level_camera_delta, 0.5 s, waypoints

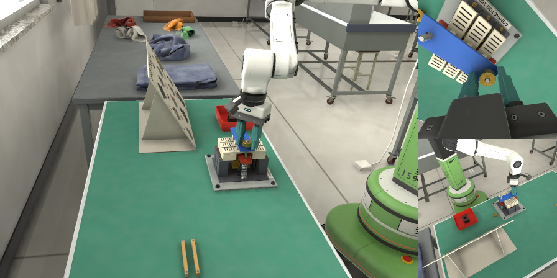R 131 502 883, 0 100 0, 85 1 -53, 35. Base. Camera 639, 2 49 87, 100 -4 0

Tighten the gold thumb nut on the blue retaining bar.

R500499500500494500465 B500500500
